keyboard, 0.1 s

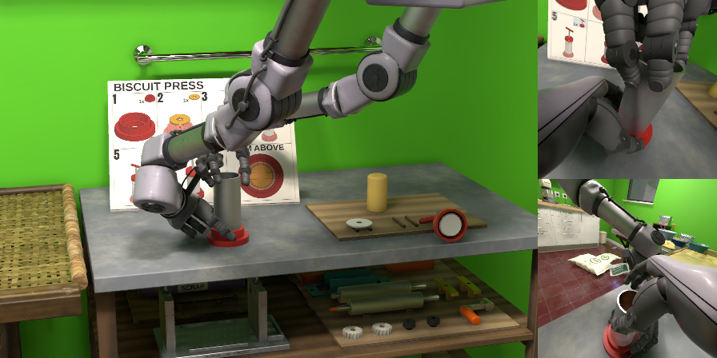R -79 460 1673, 17 88 -45, -71 -21 -68, 64, tips 15 7 124, 24 86 125, 5 87 126, -11 40 66, -27 38 60. L -92 568 1684, 71 68 20, 30 -3 -95, 61, tips 16 -8 124, 24 -81 125, 5 -87 125, -12 -43 55, -28 -40 51. Base. Camera 1349, 0 27 96, 100 1 0

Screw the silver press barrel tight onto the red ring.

R> d1 f1 i2 q4 j2 L> x15
